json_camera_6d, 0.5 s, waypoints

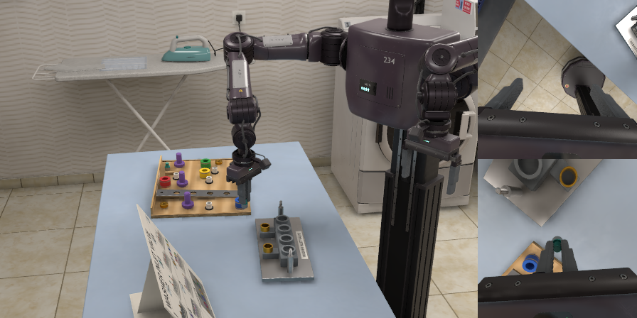R 17 121 1912, 2 91 42, -64 33 -69, 12. L 442 50 1469, 2 91 42, -67 -30 68, 110. Base. Camera 1861, -2 -91 -42
{"right": {"position": [0.017, 0.121, 1.912], "rotation": [0.768, 0.255, -0.588, -0.640, 0.333, -0.692], "gripper": 0.012}, "left": {"position": [0.442, 0.050, 1.469], "rotation": [-0.741, 0.293, -0.604, -0.671, -0.298, 0.679], "gripper": 0.110}, "base": [0.000, 0.000, 0.000]}

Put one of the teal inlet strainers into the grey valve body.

{"right": {"position": [0.069, 0.184, 1.762], "rotation": [0.940, 0.127, -0.317, -0.341, 0.397, -0.852], "gripper": 0.007}, "left": {"position": [0.443, 0.050, 1.469], "rotation": [-0.741, 0.292, -0.604, -0.671, -0.298, 0.679], "gripper": 0.110}, "base": [0.000, 0.000, 0.000]}
